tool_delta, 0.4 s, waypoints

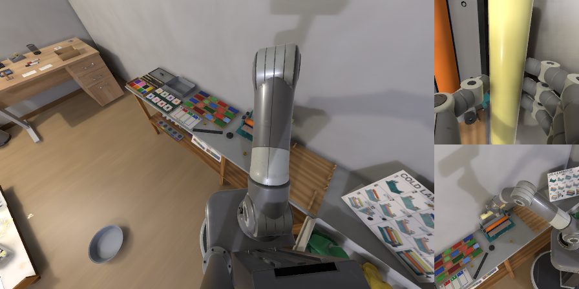R 387 708 702, 34 85 42, 54 -53 65, 42, tips 0 -34 176, 30 31 178, 0 31 178, -30 31 178. Base. Camera 898, 0 84 54, 100 0 0

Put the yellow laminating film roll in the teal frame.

R530479540497500500485t500522493i500488497m500487497r500488497 B500500500
